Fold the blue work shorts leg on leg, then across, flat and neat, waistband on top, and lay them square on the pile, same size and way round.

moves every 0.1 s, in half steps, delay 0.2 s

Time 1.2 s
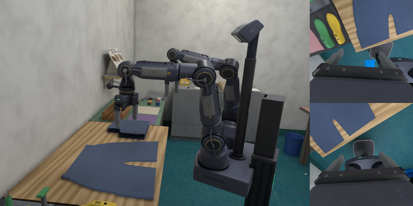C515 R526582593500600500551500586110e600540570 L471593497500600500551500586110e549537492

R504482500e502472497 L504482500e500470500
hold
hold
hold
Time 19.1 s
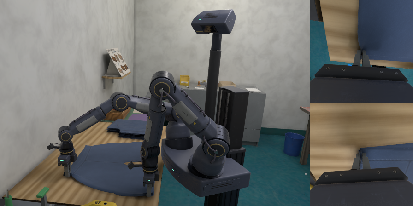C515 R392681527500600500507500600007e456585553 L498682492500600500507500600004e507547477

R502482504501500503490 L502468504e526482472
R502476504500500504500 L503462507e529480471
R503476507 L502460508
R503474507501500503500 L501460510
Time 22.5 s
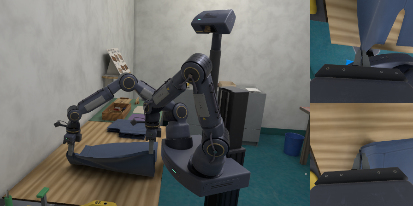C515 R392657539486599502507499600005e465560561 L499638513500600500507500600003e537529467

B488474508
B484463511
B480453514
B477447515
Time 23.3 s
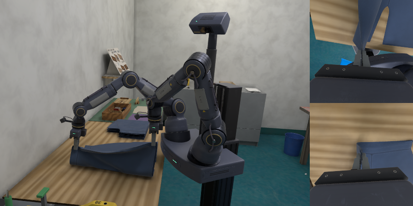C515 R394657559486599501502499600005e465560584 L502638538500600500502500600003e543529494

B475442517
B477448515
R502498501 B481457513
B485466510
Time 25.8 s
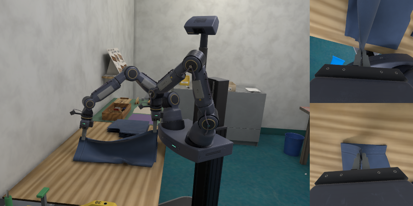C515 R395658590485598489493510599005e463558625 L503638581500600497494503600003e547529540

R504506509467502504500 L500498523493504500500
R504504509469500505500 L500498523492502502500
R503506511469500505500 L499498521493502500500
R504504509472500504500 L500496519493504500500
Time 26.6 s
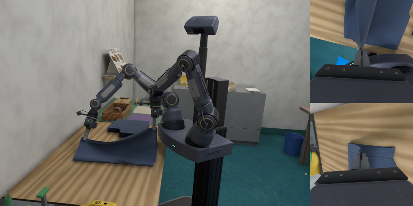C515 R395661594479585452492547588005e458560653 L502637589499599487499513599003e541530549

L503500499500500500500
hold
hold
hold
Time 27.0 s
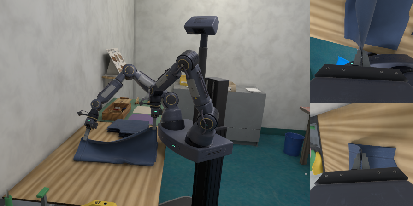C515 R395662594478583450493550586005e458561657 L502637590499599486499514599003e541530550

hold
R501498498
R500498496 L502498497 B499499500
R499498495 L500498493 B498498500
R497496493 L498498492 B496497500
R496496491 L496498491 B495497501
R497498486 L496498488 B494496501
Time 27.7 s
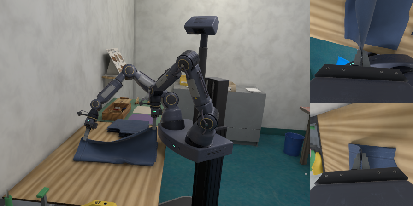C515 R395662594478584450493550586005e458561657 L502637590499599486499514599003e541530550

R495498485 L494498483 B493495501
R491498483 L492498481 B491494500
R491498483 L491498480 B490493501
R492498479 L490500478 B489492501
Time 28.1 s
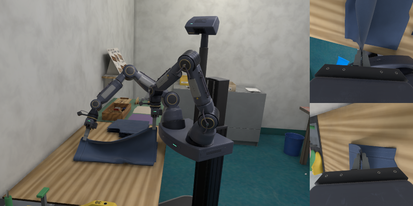C515 R395662594478584450493550586005e458562657 L502637589499599486498514599003e543530551

R488496477 L489500475 B489492501
R488498477 L489498475500502500500 B488492501
R487498476500502500500 L489498472 B487491501
R487498476 L487498471 B487490502
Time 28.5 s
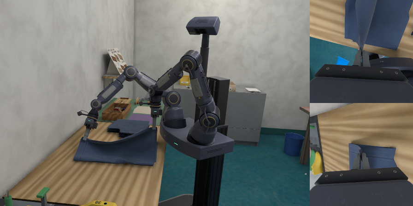C515 R395661594478584450492550586005e460564658 L502637590499599486498514599003e545530554

R487498476 L486500473 B487490501
R484498472 L485500470 B486490501
R486498473 L487498471 B486490501
R486496473 L487498471 B486490502
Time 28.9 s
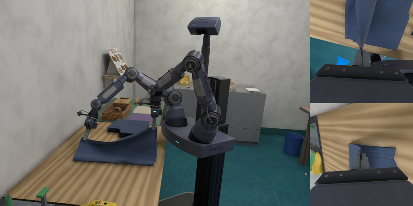C515 R395662595478584450493550586005e461566659 L502637590499599486499514599003e549530557

R486496473499502502500 L485498470499502502500 B485490502
R486498473 L487498471 B486490501
R489496472 L487498471 B486490501
R487498476 L486500473 B487490501
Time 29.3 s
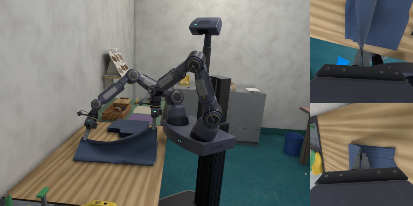C515 R395662595478584450493550586005e463569660 L502637590498599486499514599003e553531560

R485498475 L487500471 B487490502
R487498478 L491498476 B488491501
R488498477 L489498475 B489492501
R492498481 L492498479 B490493501
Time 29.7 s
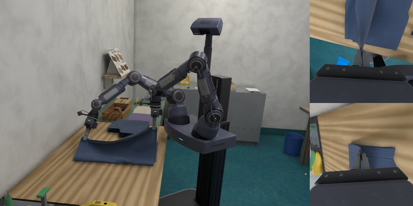C515 R395661595478583449493550586005e465572661 L502637590498599486499514599003e556532564

R492496481 L491498480 B490493501
R493498484 L491498483500502500500 B491494501
R494496487 L494498487 B493495501
R494498487500502500500 L497500486 B494496501
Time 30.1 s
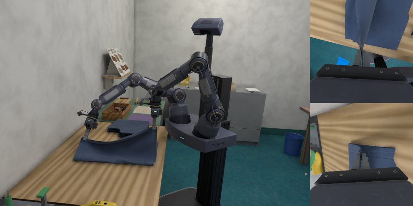C515 R395662595478583450492550586005e467575662 L502637590498599486498514599003e558532567

R495500490 L497500489 B495496500
R499498495 L499498495 B496497500
R499496497 L499498497
hold
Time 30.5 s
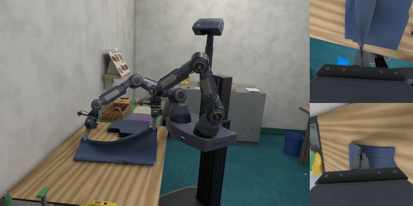C515 R395662595478584450493550586005e468578662 L502637590498599486499514599003e560533569

hold
hold
hold
hold
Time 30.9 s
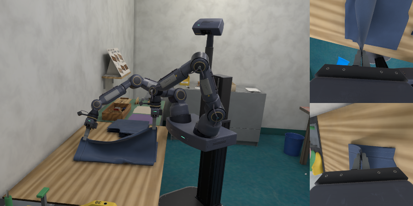C515 R395662595478584450493550586005e468578662 L502637590498599486499514599003e560533570

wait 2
R503500502 L503504511497500501500
R503504507497500501500 L503508523
R502506508 L504512533496500500500
R501506510496500500500 L503516537496500500500
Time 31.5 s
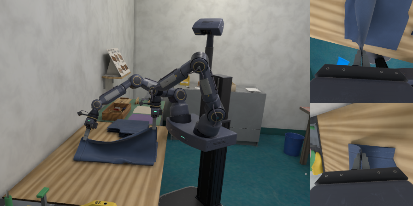C515 R395662595478583450493550586005e468578662 L502638591498599485499515599003e559533570

R502506508 L504518540495502501500
R502508508497500498500 L505522543493502500500
R502508508 L507522544493500500500
R503510511496500500500 L506526545493500500500
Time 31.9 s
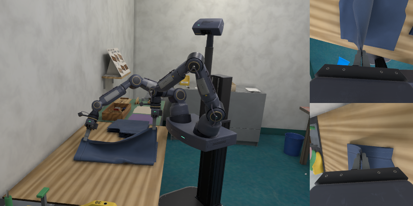C515 R395664597478582448493552585005e467579665 L502641599498598482500518598003e555534575

R503510511 L504528544492500502500
R504510509496500500500 L504532547492502502500
R504512509496500500500 L504536547492502502500
R504514509494500499500 L504538544493500500500
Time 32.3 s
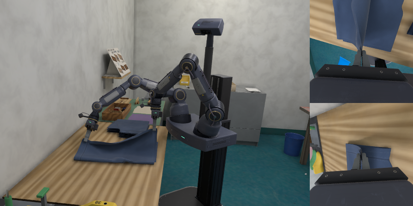C515 R395666599479581446493554584005e466580667 L503647608497597476500524597003e548536584

R502514508 L504540540493500500500
R501514510496500500500 L503540537492502502500
R503512507496500500500 L504540535492502502500
R502514508496500500500 L506540534493500500500
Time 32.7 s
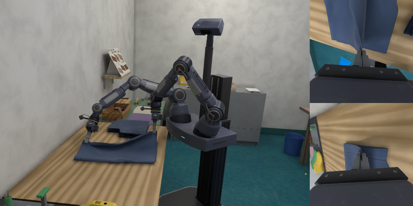C515 R395669601480580443494557582005e465582670 L503656617497595470500530595003e541540595

R503514507496500500500 L505542531493500500500
R501514505496502500500 L504544528492500502500
R502512504496502500500 L502540524492502502500
R505512503496500500500 L504538521493502500500
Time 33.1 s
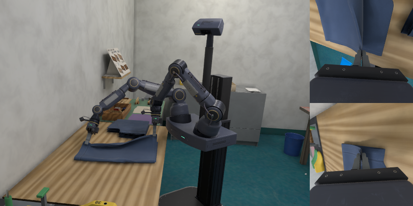C515 R395673603480578440494560580005e464585673 L503664624496593465501535594003e535546606

R502510504 L501534517496500500500
R502510504497500501500 L503534514496500500500
R503508502497500501500 L503530511496500502500
R503506502498500499500 L504522509496502502500
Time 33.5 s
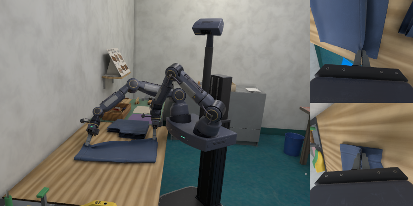C515 R395676603480576439495562579005e463588675 L503673629496592460501540592003e532553615

R503502499498500499500 L503512507
L503504502500500500500
hold
L503498499
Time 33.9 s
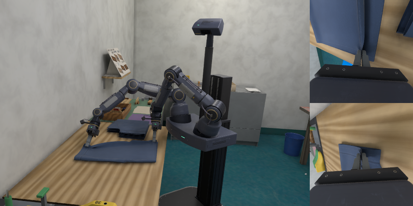C515 R395677604480576438495563578005e463590676 L504677630495591458501542591003e530557621

hold
hold
L503498499
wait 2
R503498502 L503500502504500498500
R502500504 L504502505507498492500
R501500505 L503502507511498490500
R502500504 L505504508513498489500e480510463
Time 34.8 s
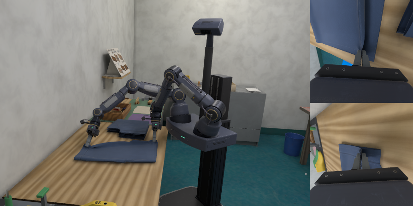C515 R395677604480576438495563578005e463590676 L504677630496591459501541591003e530557620

R502500504 L503502507512498491500e482510464
R502500504 L503502507510498492500
hold
hold
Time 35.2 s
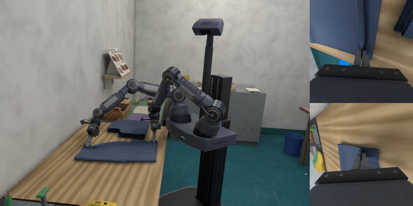C515 R395678605480576438495563578005e462590677 L504678632503594466503534594003e527558613

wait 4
L504500498
hold
hold
hold
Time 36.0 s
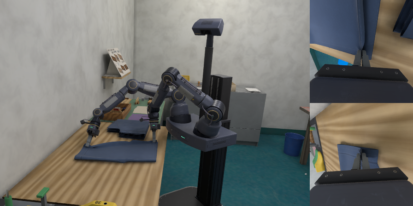C515 R395678605480576438495563578005e462590677 L504678632505595468503532595003e526559612

R502496497500500500510 L503498499500500500511
R504494493500500500521 L504498498500500500523
R503490490 L502498497
R503490490500500500531 L502496497500500500533
R502488492 L502494497
R503488495500500500527 L502494497500500500526
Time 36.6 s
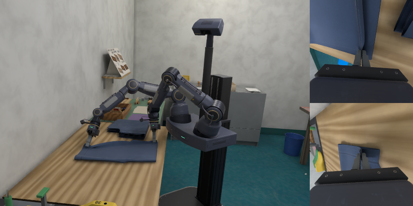C515 R396677604481576438495563578005e463590676 L504678632505595468503532595004e526559612

R504486498 L502492497
R505486499 L501490498
R507484504 L501486503
R507484509 L501482505502500501500
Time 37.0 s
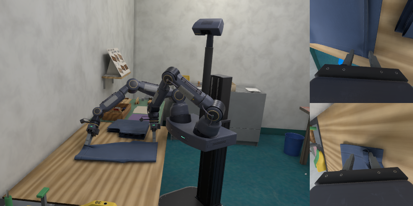C515 R396675603481576438495563578044e463588676 L504677631505595468503532595044e526558611

R508482514504500500500 L501478505
R507478516510500499500 L501478505504500500500
R509472517514502497500 L500476507506500501500
R511470521516502496500 L499474506509500501500
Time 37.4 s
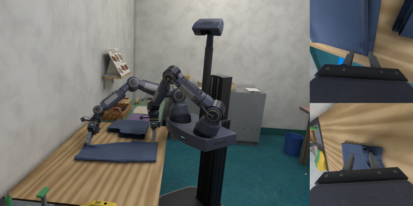C515 R396672605481576438495562578044e464585677 L504674632505595469503531595044e528556610

R512468523518502497500 L497470505509502501500
R513466524520502498500 L496468502509502501500
R515464525521502496500 L495464501511500502500
R517464526522502494500 L493462500511500502500
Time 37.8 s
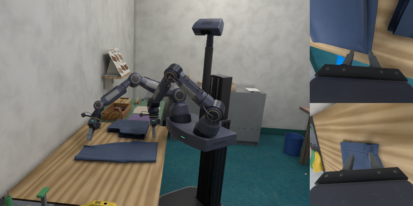C515 R398667609482583447498553585044e467577674 L503668633504596474503526596044e529553606

R516460528525502494500 L488460497511502502500
R519460527524502496500 L484460495511502502500
R520460526524502496500 L483460494512500503500
R521460527525502494500 L482460491512500503500
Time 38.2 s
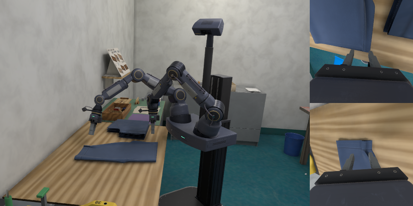C515 R401659615484591461500539592044e471568669 L501661634503598481504519598044e532548600

R521464524525502494500 L481460489511502502500
R519464523524502496500 L480462486511502502500
R520466521524502496500 L479464485511502502500
R522468518521502496500 L477466484511500502500
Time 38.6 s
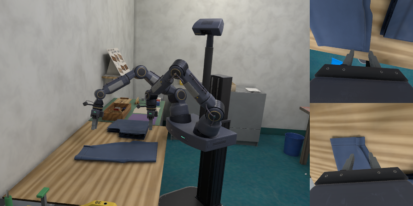C515 R404652620487596477503523597044e476561664 L497653632501599489505511599044e535545592

R521472515518502497500 L479468485509500501500
R519476516516502496500 L480472483506500501500
R515480514514502497500 L483476485506502501500
R513482510513500498500 L484480488506502501500
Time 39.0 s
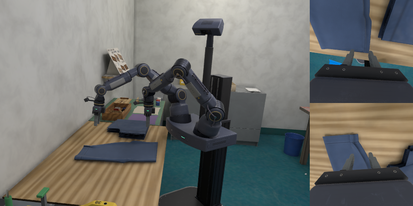C515 R408646624489599492505509600044e480557660 L492646629501600497505503600044e538544585

R509488505508500498500 L491488492
hold
L503498499
hold
